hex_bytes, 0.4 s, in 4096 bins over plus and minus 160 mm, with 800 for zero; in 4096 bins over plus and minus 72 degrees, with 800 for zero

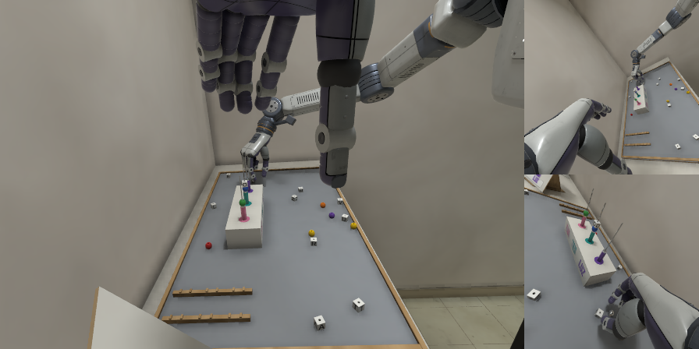R -33 342 801, 6 100 -8, -78 0 -62, 13, tips 15 27 124, 15 66 126, 6 44 75, -10 40 66, -21 39 60. L 16 45 198, -11 97 23, 39 26 -88, 96, tips 15 12 123, 21 -106 124, 4 -106 125, -13 -107 122, -28 -104 102. Base. Camera 408, -3 39 92, 100 7 0

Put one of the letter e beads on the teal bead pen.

7F97F39B77FE7F584AE9C80083F8007FF7AD801800800800800800800800800800800800800800800800000800800800800800800800800800800800800800800800800800800
